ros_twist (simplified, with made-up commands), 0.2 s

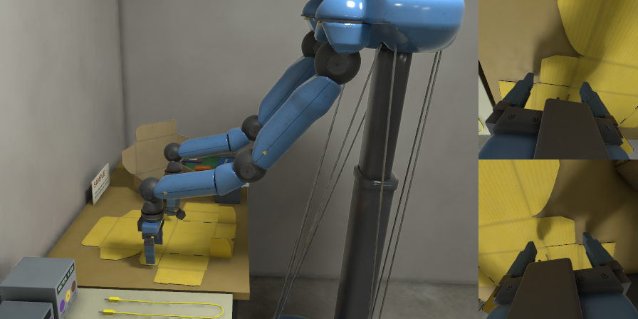R 582 -177 36, 0 7 -100, 1 -100 -7, 94. L 580 131 36, 0 -7 -100, 1 -100 7, 94. Base. Camera 263 1313 798, 4 -94 -34, -100 -6 4

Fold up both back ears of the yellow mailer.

right_twist: {linear: {x: 0.000, y: 0.000, z: 0.000}, angular: {x: 0.00, y: 0.00, z: 0.00}}
right_gripper: {position: 0.094}
left_twist: {linear: {x: 0.000, y: 0.000, z: 0.000}, angular: {x: 0.00, y: 0.00, z: 0.00}}
left_gripper: {position: 0.094}
cmd_vel: {linear: {x: 0.000, y: 0.000}, angular: {z: 0.00}}
